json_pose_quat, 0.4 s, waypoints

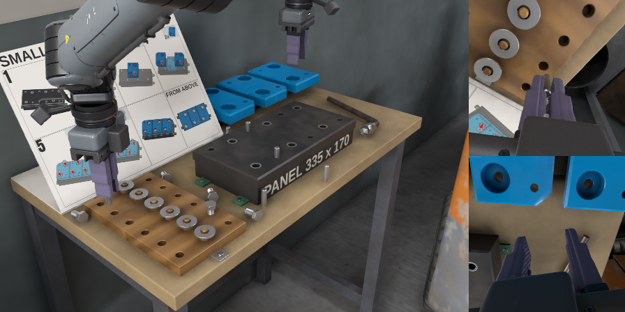R 289 -320 112, 0 0 -100, 26 -97 0, 40. L 217 306 57, 0 0 -100, -45 89 0, 8. Base. Camera -434 688 511, 60 -64 -48, -74 -68 -1
{"right": {"position": [0.289, -0.320, 0.112], "rotation": [0.001, -0.992, -0.129, -0.001], "gripper": 0.040}, "left": {"position": [0.217, 0.306, 0.057], "rotation": [0.002, -0.229, 0.973, 0.000], "gripper": 0.008}, "base": [0.000, 0.000, 0.000]}

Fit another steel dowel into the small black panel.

{"right": {"position": [0.289, -0.321, 0.112]}, "left": {"position": [0.209, 0.201, 0.074], "rotation": [0.001, -0.462, 0.887, 0.000], "gripper": 0.005}}
